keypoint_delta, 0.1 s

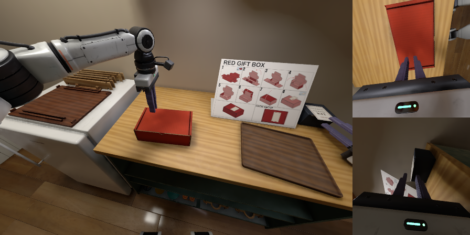R 693 381 367, -7 0 100, 0 100 0, 30. L -103 331 412, 0 100 0, -13 0 -99, 18. Base. Head 0 43. Camera 458, 0 69 73, 100 0 0

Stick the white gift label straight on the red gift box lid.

R503502515502499501502499501 L500500500 B500500500
